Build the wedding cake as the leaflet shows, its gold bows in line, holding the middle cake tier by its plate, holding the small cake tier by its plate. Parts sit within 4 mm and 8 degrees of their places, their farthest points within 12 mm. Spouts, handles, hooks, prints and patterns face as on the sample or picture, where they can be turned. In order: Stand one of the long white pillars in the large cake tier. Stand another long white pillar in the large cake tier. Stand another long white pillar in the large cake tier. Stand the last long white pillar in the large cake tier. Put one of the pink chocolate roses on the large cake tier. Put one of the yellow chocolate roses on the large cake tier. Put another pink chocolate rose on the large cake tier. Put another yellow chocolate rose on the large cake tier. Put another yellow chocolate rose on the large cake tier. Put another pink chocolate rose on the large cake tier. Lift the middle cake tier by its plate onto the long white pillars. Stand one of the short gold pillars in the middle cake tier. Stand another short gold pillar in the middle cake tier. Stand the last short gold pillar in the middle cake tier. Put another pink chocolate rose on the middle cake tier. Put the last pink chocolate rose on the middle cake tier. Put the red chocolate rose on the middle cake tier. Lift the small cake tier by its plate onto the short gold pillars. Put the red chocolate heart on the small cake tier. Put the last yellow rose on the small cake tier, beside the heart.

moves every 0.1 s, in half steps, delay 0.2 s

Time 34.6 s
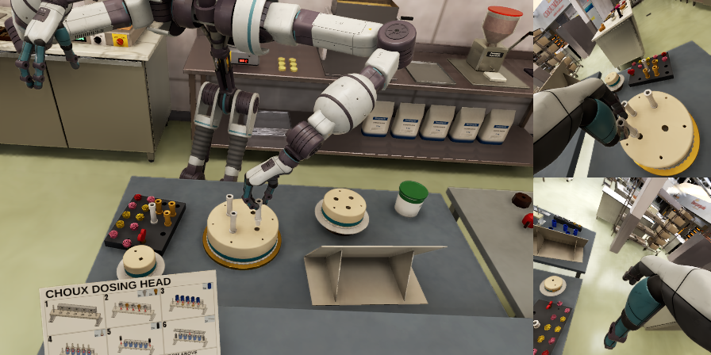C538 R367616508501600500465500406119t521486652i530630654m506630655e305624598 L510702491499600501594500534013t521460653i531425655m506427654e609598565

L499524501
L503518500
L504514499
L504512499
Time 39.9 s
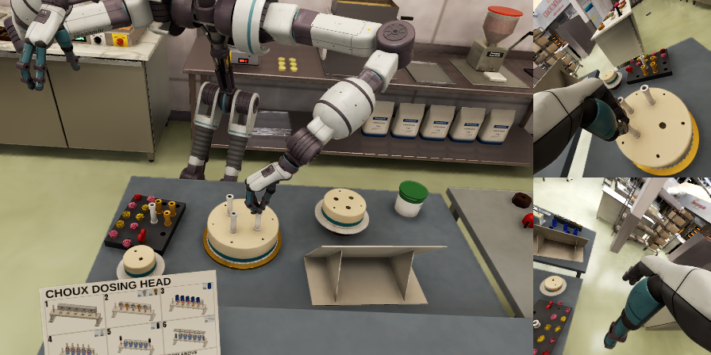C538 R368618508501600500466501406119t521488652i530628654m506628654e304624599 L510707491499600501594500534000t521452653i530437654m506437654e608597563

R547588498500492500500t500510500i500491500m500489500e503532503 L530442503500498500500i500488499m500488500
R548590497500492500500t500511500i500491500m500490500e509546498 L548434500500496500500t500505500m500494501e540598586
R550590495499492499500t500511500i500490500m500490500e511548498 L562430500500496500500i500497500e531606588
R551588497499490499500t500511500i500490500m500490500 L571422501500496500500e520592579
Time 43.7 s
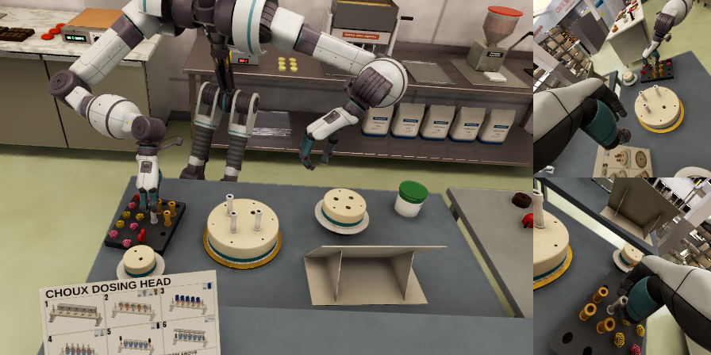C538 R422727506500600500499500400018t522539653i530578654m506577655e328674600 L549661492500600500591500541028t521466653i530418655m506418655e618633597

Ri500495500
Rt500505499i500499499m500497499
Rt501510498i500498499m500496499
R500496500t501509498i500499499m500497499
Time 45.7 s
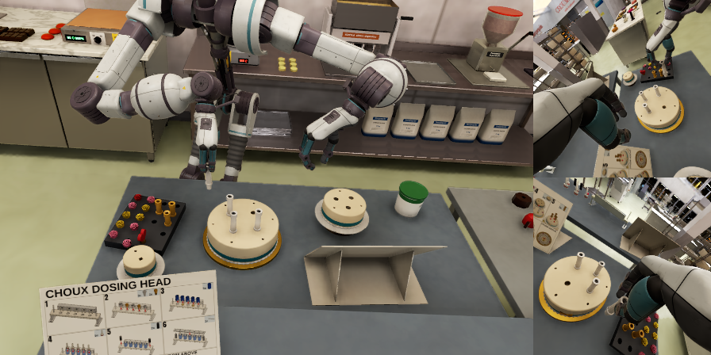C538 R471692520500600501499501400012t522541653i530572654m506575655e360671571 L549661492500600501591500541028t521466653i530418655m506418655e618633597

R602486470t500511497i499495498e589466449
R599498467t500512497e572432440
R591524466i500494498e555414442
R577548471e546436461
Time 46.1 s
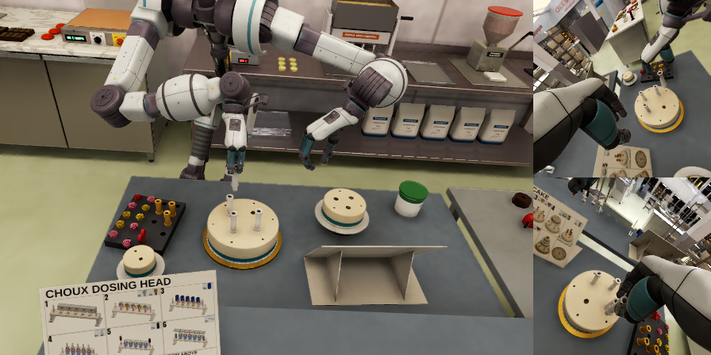C538 R493689514499600501499501400012t522541653i530573654m506575655e382667560 L549661492500600501591500541028t521466653i530418655m506418655e618633597

R546564483e529486487
R520558493e510516505
R503536497e497516508
R499512499
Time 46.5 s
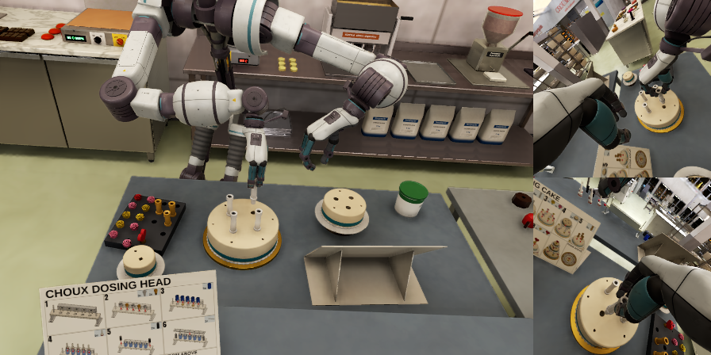C538 R507699509499600501499501400012t522541653i530572654m506575655e393655552 L549661492500600501591500541028t521466653i530418655m506418655e618633597

Rt499510497i499496498
Rt499508498i499497499m500494498
R500504500
R499516499
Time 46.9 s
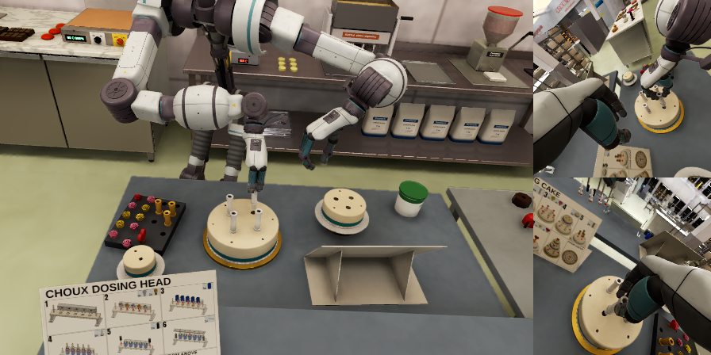C538 R507702509500600500499500400013t522541653i530572654m506575655e393657553 L549661492500600500591500541028t521466653i530418655m506418655e618633597

R497530497i500497499
R497532497
R499524499
R501518501
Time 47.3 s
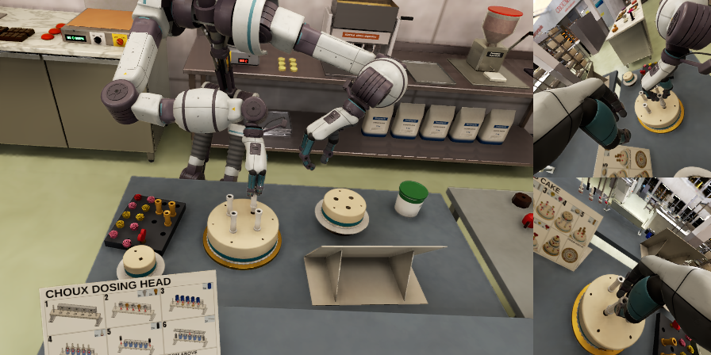C538 R507707509500600501499501400013t522540653i530573654m505575655e393658554 L549661492500600500591500541028t521466653i530418655m506418655e618633597

R503516503
R501514501t500510497i500496499m501494497
Rt500512497
Rt500513496i500495498m501493497
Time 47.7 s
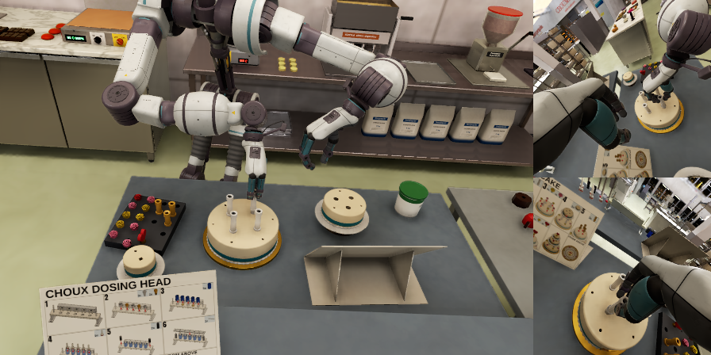C538 R507709509500600500499500400013t522541653i530572654m505575655e393660555 L549661492500600500591500541028t521466653i530418655m506418655e618633597

hold
Rt500509497i499496499m501495498
R500506500t500503499i500499500m500498499
R500504500t500499500i500501500m500501500
hold
Rt500499500i500501500m500501500
R500500500i500501500m500501500
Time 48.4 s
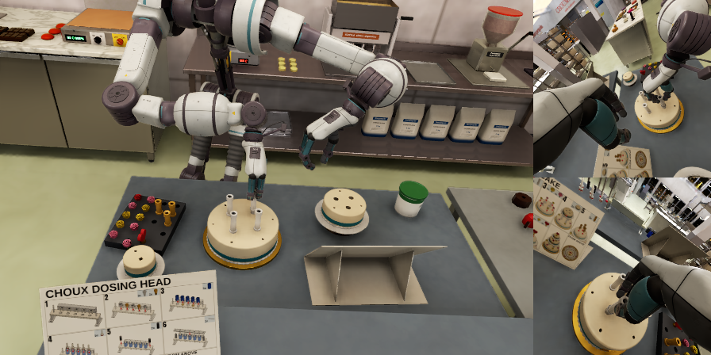C538 R507710509500600500499500400014t522540653i530573654m505576654e393661555 L549661492500600500591500541028t521466653i530418655m506418655e618633597

R501494501t500497500i500503500m500503500
R501484501t500494500i500508500m500506500e497488494
R500476500i500507501m500504500e498484491
R500472503t500497500e499486493
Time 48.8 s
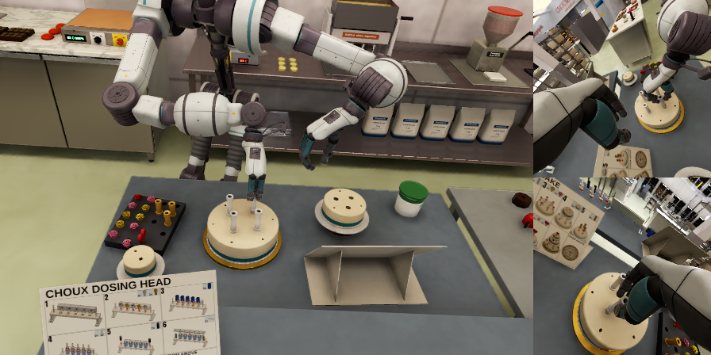C538 R507709509500600500499500400018t522538653i530575654m505578654e393661555 L549661492500600500591500541028t521466653i530418655m506418655e618633597

R501474504e500490494
hold
R501496501
hold
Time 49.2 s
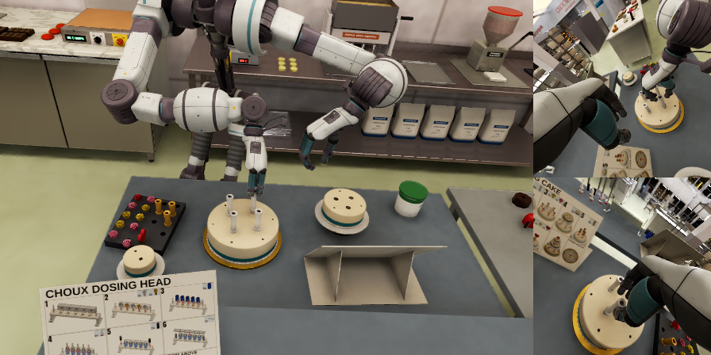C538 R507704509500600500499500400028t522533653i530582655m505582654e393658553 L549661492500600500591500541028t521466653i530418655m506418655e618633597

R500500500
Rt500501500i500498500m500498500
Rt500504500i500495500m500495500
hold
Rt500504500i500495500m500495500
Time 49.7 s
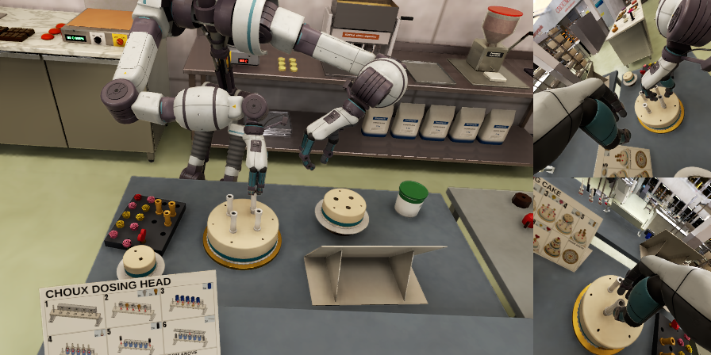C538 R508703510500600500499500400027t522534653i530581655m505581654e393658553 L549661492500600500591500541028t521466653i530418655m506418655e618634597

Rt500503500i500495500m500495500
Rt500503500i500495500m500495500
Rt499503500i500494500m500495500
Rt499503500i500494500m500495500
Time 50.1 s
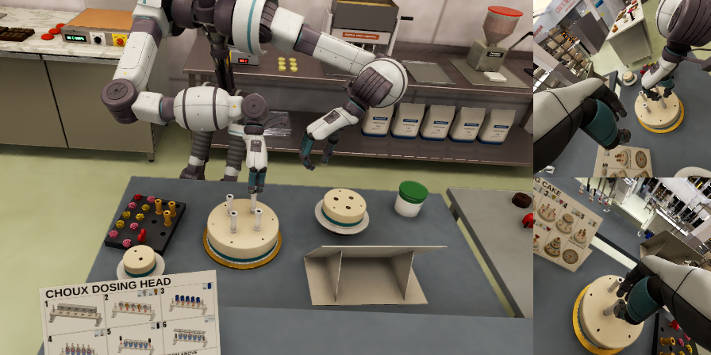C538 R508703510500600500499500400015t522538653i530574655m505574654e393658553 L549661492500600500591500541028t521466653i530418655m506418655e618634597

Rt500504500i500494500m500495500
Ri500495500m500495500
Rt500504501m500495500
Rt500504501
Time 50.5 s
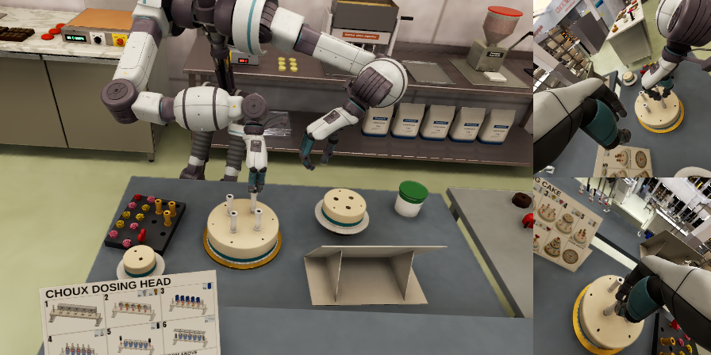C538 R507704510500600500499500400006t521542653i530568655m505569655e393658553 L549661492500600500591500541028t521466653i530418655m506418655e618634597

R500502500t500505500
R500512500t500507500
R500524500t501509497i499494498m501497499
R499530501t502519493i499487495m501494497
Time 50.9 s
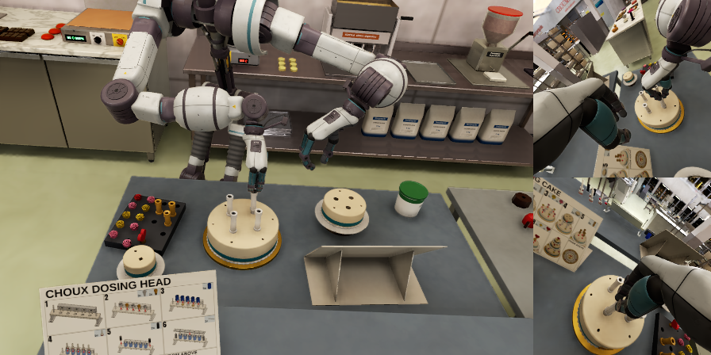C538 R508704510500600500499500400000t522547654i530565655m505564655e393658553 L549661492500600500591500541028t521466653i530418655m506418655e618633597

R499538501
R499542501t505534484i498476489m501490496
R497538500i498475488e494512508
R496532501e494506505
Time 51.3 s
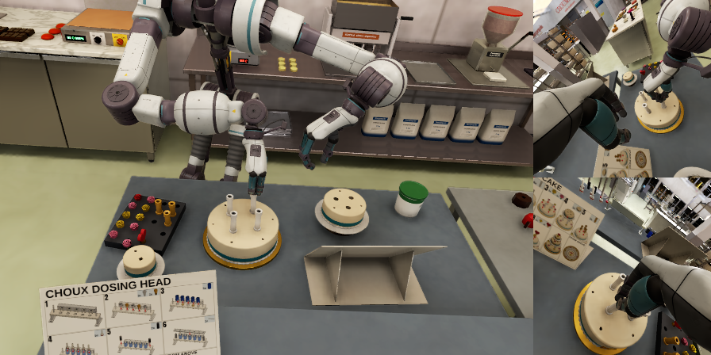C538 R507709510500600500499500400000t521551653i530563655m506559652e393660554 L549661492500600500591500541028t521466653i530418655m506418655e618633597

R494528500m499493497
R499512499
R500498497i498477488
R500496497t502515494i499490495m500503500
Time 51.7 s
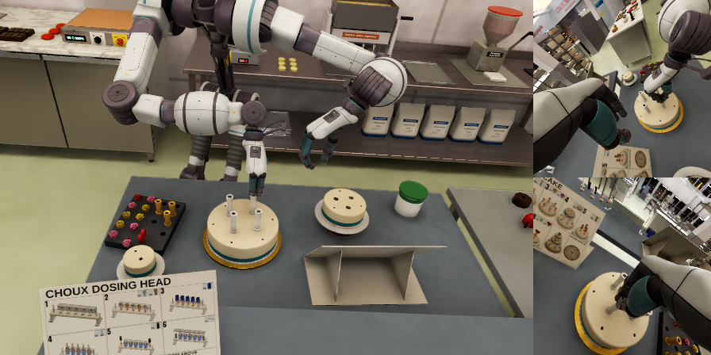C538 R508710510500600500499500400000t521552652i530562655m506556651e393660555 L549661493500600500591500541028t521466653i530418655m506418655e618633598

Rt502511496i499493497m501504501
Rt505533484i498475488m502493496
Ri498476488m501494496
R500498500t505531485i499478489m500494497
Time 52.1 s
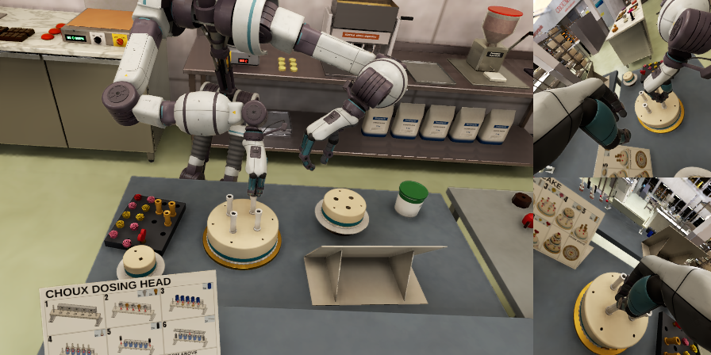C538 R508709510500600501499501400000t521552652i530564655m506559652e393660554 L549661492500600501591500541028t521466653i530418655m506418655e618633597

R501488499t503520491i499488493m499501499
R500476497t501497498i500506498m499515502
R490466495t501481501i500516501m500521503
R474464492t500479502i500516501m500515502e475480493
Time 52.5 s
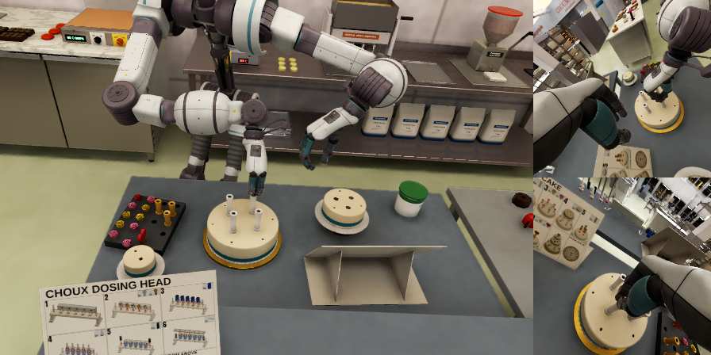C538 R508707510500600500499500400000t521554651i530565654m506561652e393660554 L549661492500600500591500541028t521466653i530418655m506418655e618633597

R443476482500504500500i499513501m500511501e448482499
R416494473e426490508
R401508468501504499500e416498517
R400514467501506499500e415500523
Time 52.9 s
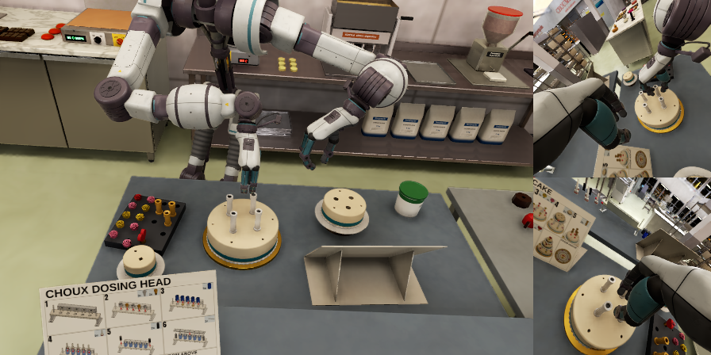C538 R499701507500600500498500400026t521534653i530582655m506580654e388656553 L549661492500600500591500541028t521466653i530418655m506418655e618633597

R403520467500506500500e421500526
R405524470500504500500e425500527
R405526470500504500500e426500529
R405526470500506500500e430500530
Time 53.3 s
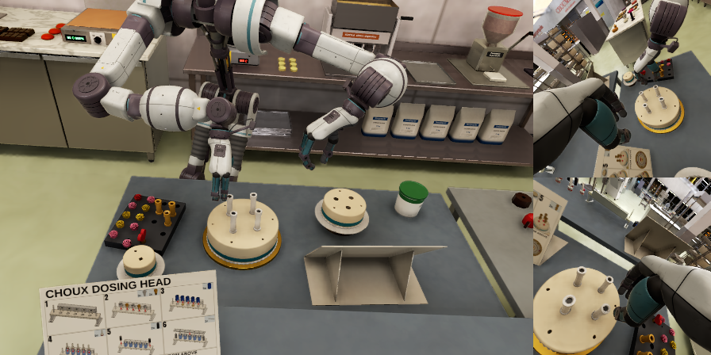C538 R478705500500600500494500400029t521533653i529583655m506583654e370656558 L549661492500600500591500541028t521466653i530418655m506418655e618633597

R405528470e435500532
R405528470500504500500e436498534
R405530470500506500500e442498534
R407528468500506500500e444498534
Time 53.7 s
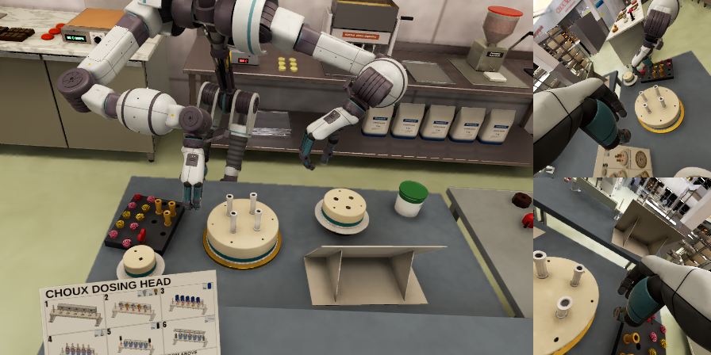C538 R458710493501600500491501400029t521533653i529583655m506583654e355656564 L549661492500600500591500541028t521466653i530418655m506418655e618634597

R407530468500504500500e447498534
R407530468500504500500e450498534
R405530470500506500500e454498533
R405530470e457498533
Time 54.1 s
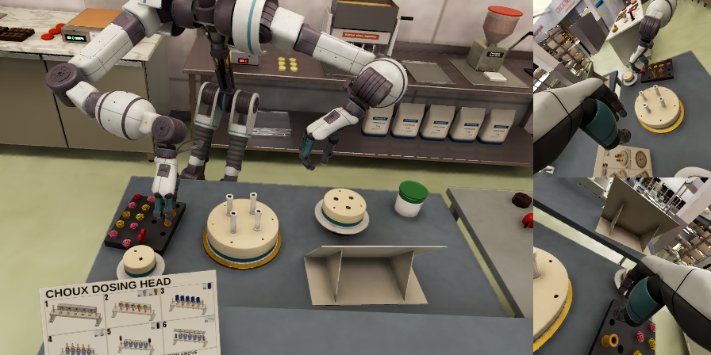C538 R437717487500600501487501401029t521533653i529583655m506583654e342656572 L549661492500600500591500541028t521466653i530418655m506418655e618634597

R405530470500504500500e460498533
R408528470499504501500e466496531
R425524476499504501500e473496524
R443520482500504500500e481498517
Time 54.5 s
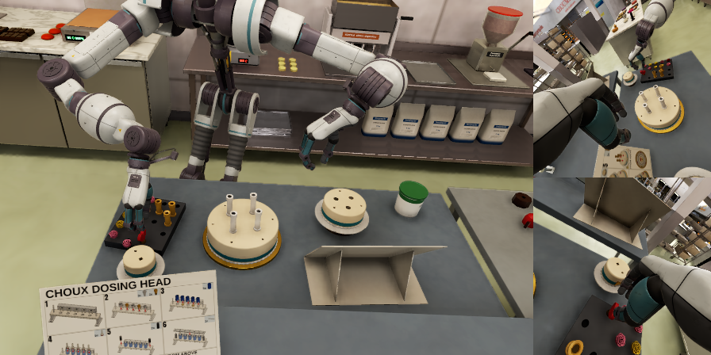C538 R417723480501600501484501401029t521533653i529583655m506583654e333655579 L549661492500600500591500541028t521466653i530418655m506418655e618634597

R472510490
R489502497
hold
hold
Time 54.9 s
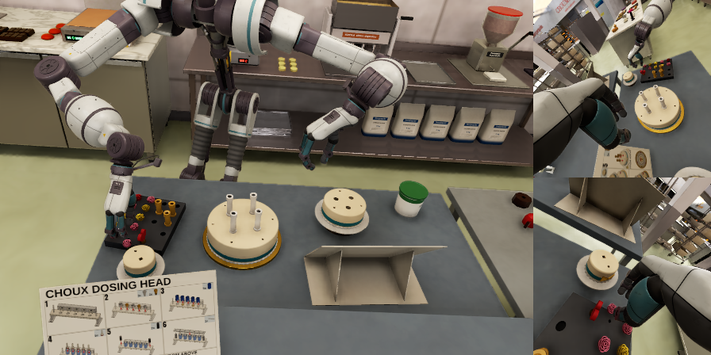C538 R407726477501600501482501402029t521533653i529583655m506583654e329654582 L549661492500600500591500541028t521466653i530418655m506418655e618633597

R501520501
R501542501
R501560501
R500562500e511524506
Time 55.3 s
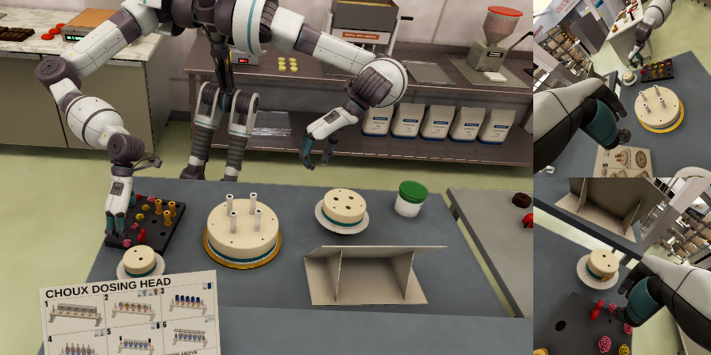C538 R407729477500600501482501402029t521533653i529583655m506583654e329655583 L549661492500600500591500541028t521466653i530418655m506418655e618633597

R500554503e510520505
R500534500e507514505
R500518500e503508503
hold
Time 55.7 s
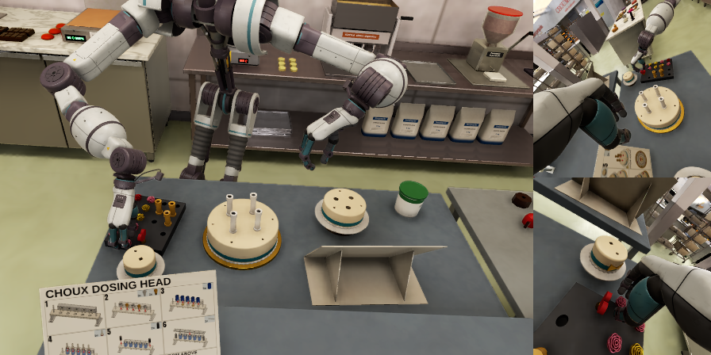C538 R407741477500600501482501402029t521533653i529583655m506583654e332660584 L549661492500600500591500541028t521466653i530418655m506418655e618633597

hold
hold
Rt500503500i500496500m500497500
Rt500505500i500495500m500495500
Ri500495500
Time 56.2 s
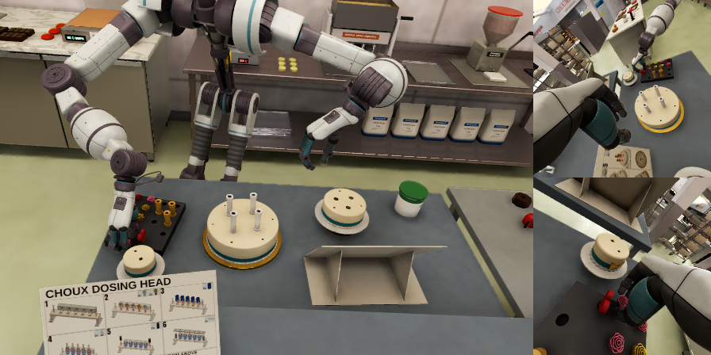C538 R407742477500600501482501402029t521533653i529583655m506583654e332661584 L549661492500600500591500541028t521466653i530418655m506418655e618633597

Rt500504500i500495500m500495500
Rt500503500i500495500m500501500
Rt500499500i500499500m500499500
R501502501t500503499i500497499m500498499
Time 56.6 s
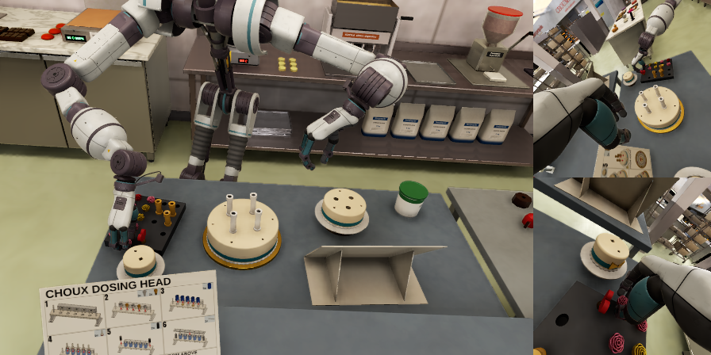C538 R407742477500600501482501402020t521538653i529578655m506578655e332661584 L549661492500600500591500541028t521466653i530418655m506418655e618633597

Rt501506498i500495498m500496499
R501490501t501507498
R501468501t501507498i500495498
R503438500t500505499
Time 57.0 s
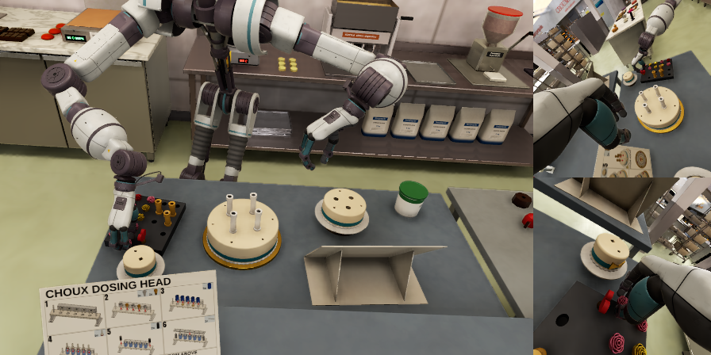C538 R407742477500600501482501402018t521539653i530577655m506578654e332661584 L549661492500600500591500541028t521466653i530418655m506418655e618633597

R510416502500498500500i500499500e483462491
R527414506500496500500t500501500i500499500e491460484
R548428511t499496502i500502502m500498501e505472476
R541462509t499499502i500499502m500496501e511488482
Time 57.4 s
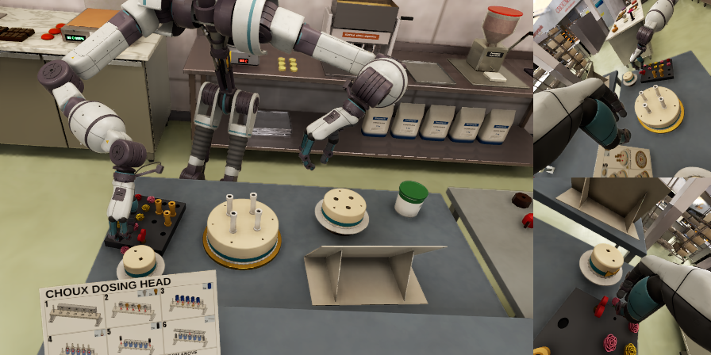C538 R408731477500600500483501402009t522544651i529572653m506575654e330657583 L549661492500600500591500541028t521466653i530418655m506418655e618633597

R518488502t500501501i500498501m500496500
Rt500504501i500494500m500494500
Rt500505500i500493500m500495500
Rt500505500i500494500m500495500
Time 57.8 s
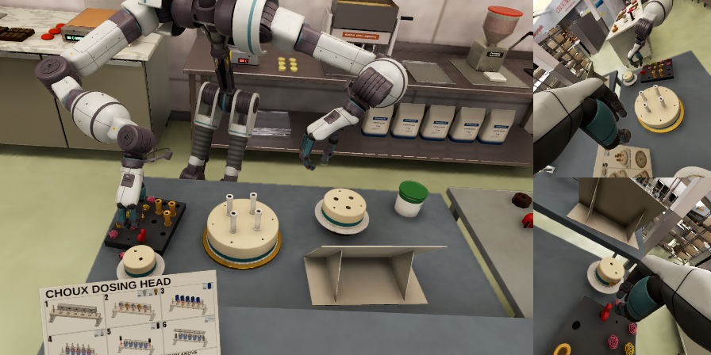C538 R415721479500600500484501401008t521543653i529572655m506572655e331653580 L549661492500600500591500541028t521466653i530418655m506418655e618633597

Rt500506500m500496500
Rt500501499i500497499m500499500
Rt500497500i500503501m500499498
Rt500483503i500518504m501491487
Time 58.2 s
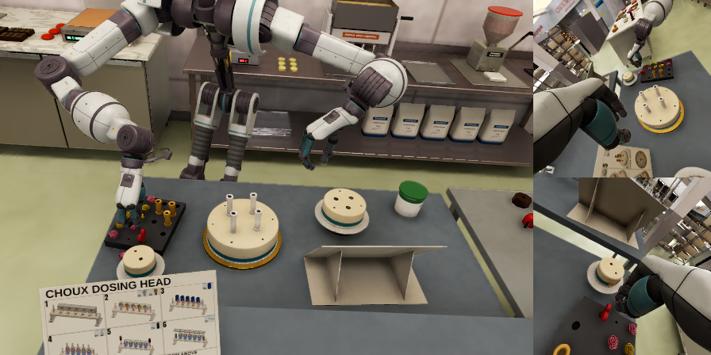C538 R415721479500600501484501401000t521548654i529565655m506566655e331653580 L549661492500600500591500541028t521466653i530418655m506418655e618633597

Rt499462503i496544503m502484465
Rt501456501i494548499m503490450
Rt501460497i494542494m501498459
Rt501473495i496523494
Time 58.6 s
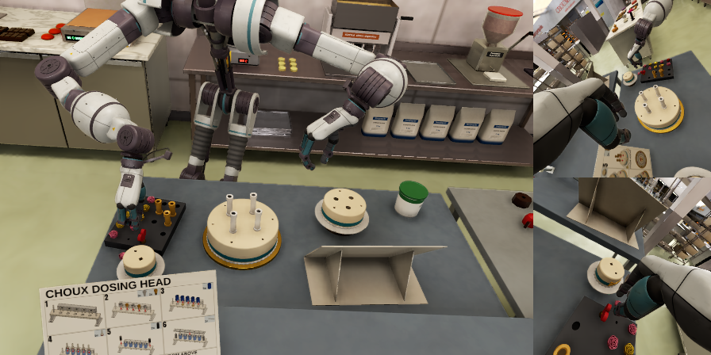C538 R415721479500600501484501401019t521531656i529587659m507554637e331653580 L549661492500600500591500541028t521466653i530418655m506418655e618633597

Rt500484496i498512496
Rm500502496
hold
Ri499504499m500502498
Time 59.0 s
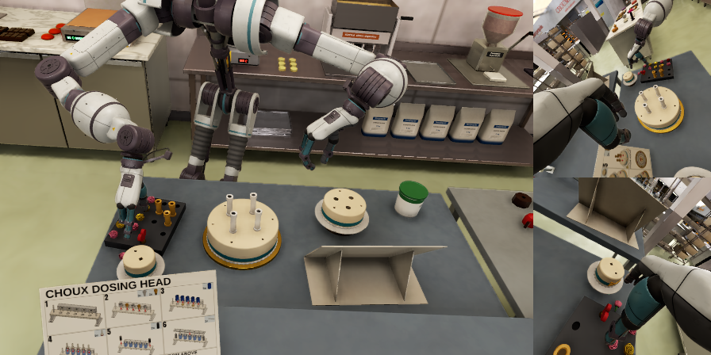C538 R415721479500600501484501401079t522489653i523625654m508552596e331653580 L549661492500600500591500541028t521466653i530418655m506418655e618633597

hold
hold
hold
hold
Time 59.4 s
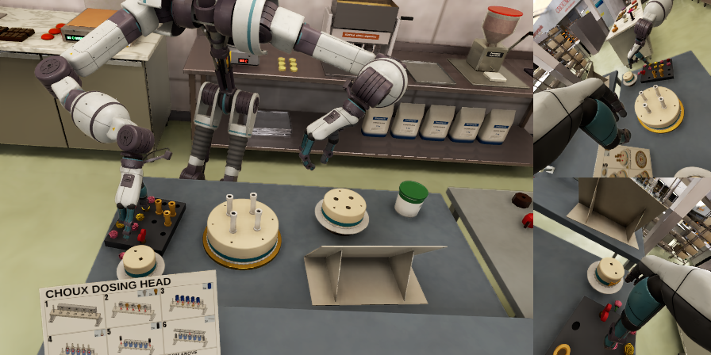C538 R415721479500600501484501401085t522486652i522629653m508554593e331653580 L549661492500600500591500541028t521466653i530418655m506418655e618633597

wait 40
R500500500500502500500t500505501i500497501
R497502497500508500500t500509502i500490502
R495506494500516500500t500511501i500487502
R490508492500526497500t500511500i500487500
R489510491500534497500t500510500i500490500
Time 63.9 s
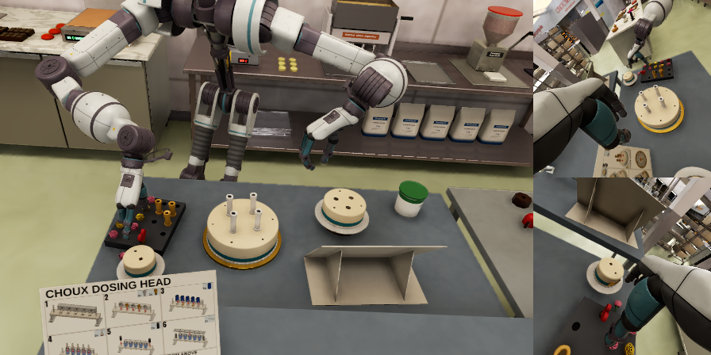C538 R415721478500600501481501402078t522491653i522625654m508554593e331654579 L549661492500600500591500541028t521466653i530418655m506418655e618633597

R489512491500538497500t499510500i500490500e525518489
R491512490500538497500t500510500i500490500e526514487
R489510488499536499500t500511500i500489500
R489510488499536499500t500511500i500490500
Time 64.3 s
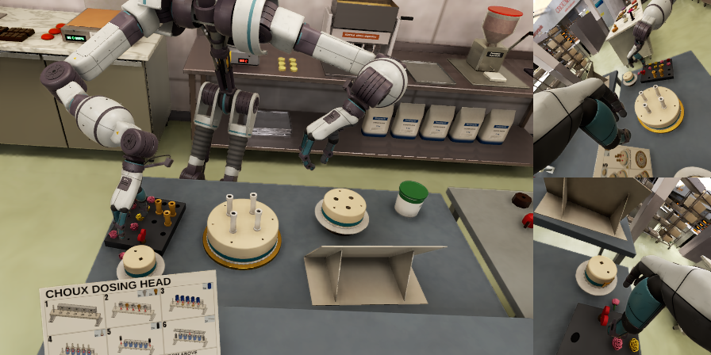C538 R413723477503600501459502409057t522504653i522609655m508554593e336657578 L549661492500600500591500541028t521466653i530418655m506418655e618633597

R489512491501536499500t499510500i500490500
R488512489501536499500t500510500i501489500
R489510488499536499500t500509500i500494500e530512486
R488512489499538499500t500509500i500495500e530512486
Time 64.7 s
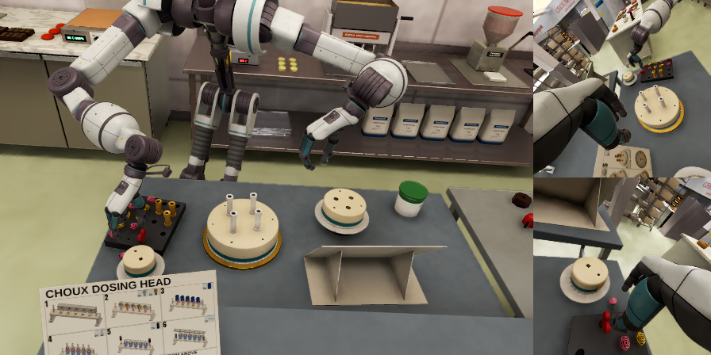C538 R410725474505600500436503423037t521518653i522596655m508554593e342662576 L549661492500600500591500541028t521466653i530418655m506418655e618633597

R489510488499536499500t500499500m500500499e533512486
R491512490501536499500t501502499i501492499m500500498e535514488
R491510490500536497500t500501500i500497500m501500500e536512486
R489512491500536497500t500501500m500500501e535514488
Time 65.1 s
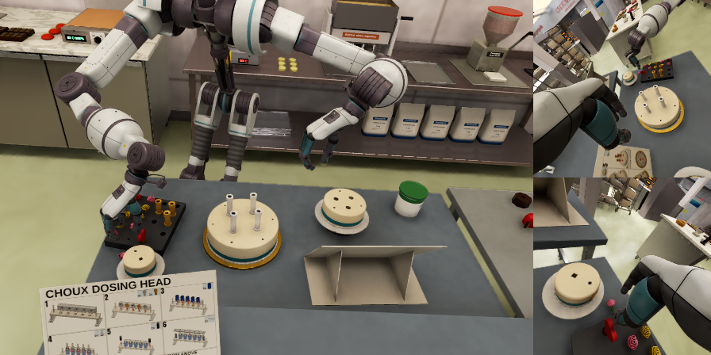C538 R408728472507600498418504443024t521527653i522588655m508554593e348665573 L549661492500600500591500541028t521466653i530418655m506418655e618633597

R488510489499536499500t500504500i500497500m500500499e536512486
R489512491500536500500t500501500i500501500m500500501e536510486
R492508491500530500500t500501500i500500499m500500501
R493506493500522500500t500501500i500502500
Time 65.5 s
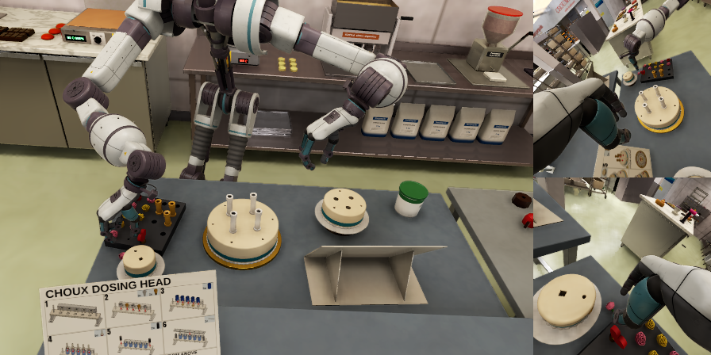C538 R405730470508600496406507468021t522528653i523585655m508554592e355668571 L549661492500600500591500541028t521466653i530418655m506418655e618633597

R496502496500512500500
hold
hold
hold
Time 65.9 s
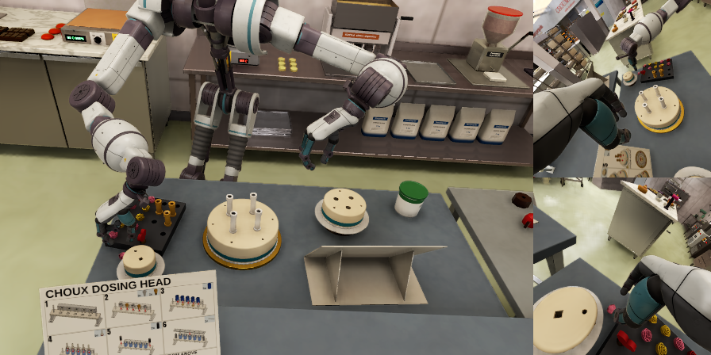C538 R404731468508600494401507484020t522529653i523585655m509554593e361669569 L549661492500600500591500541028t521466653i530418655m506418655e618633597

R500518500
R499538499
R499552501
R500550500
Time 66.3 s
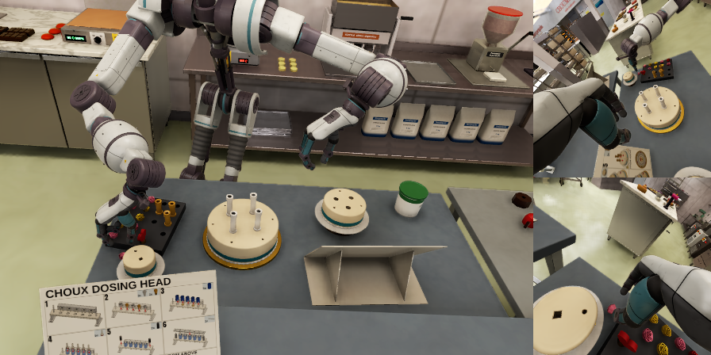C538 R404734468508600495401507484020t522530653i523586655m509554593e361669569 L549661492500600500591500541028t521466653i530418655m506418655e618633597

R500550500e510512505
R500546500
R499536501
R501528501
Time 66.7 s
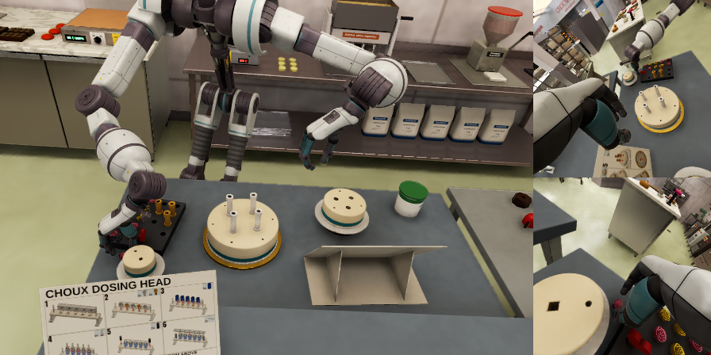C538 R404745468508600495401507484020t522530653i523586655m509554593e364673570 L549661492500600500591500541028t521466653i530418655m506418655e618633597

R500514500
hold
R500504500
hold
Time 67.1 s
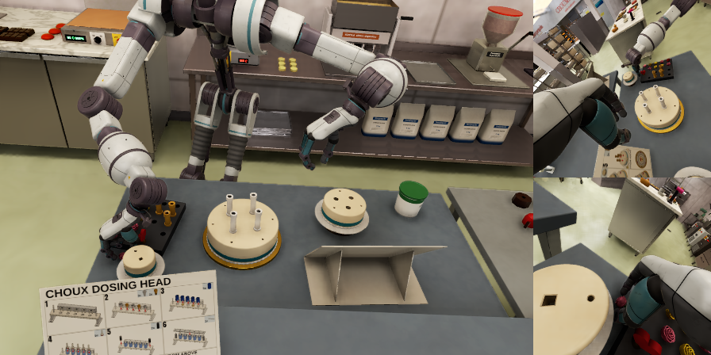C538 R403749468508600494401507484020t522530653i523585655m509554593e365675571 L549661492500600500591500541028t521466653i530418655m506418655e618633597

Rt500502500i500499500
R500500500t499505500i500496500
R500498500
Rt499504500i500496500
R501498499t500504500i500496500
Rt500504500i500496500
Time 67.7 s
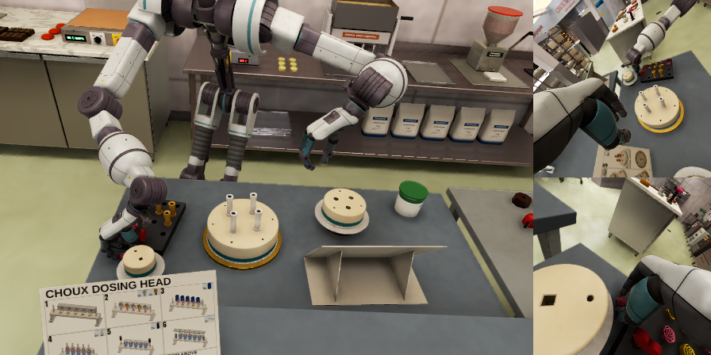C538 R403749468508600494401507484014t521533653i523582655m509554593e365675571 L549661492500600501591500541028t521466653i530418655m506418655e618633597

Rt500501500i500499500
R500496500t500502499i500497499m500500499
R500474500t501503499m500500496
R500448500t501504499i501496499
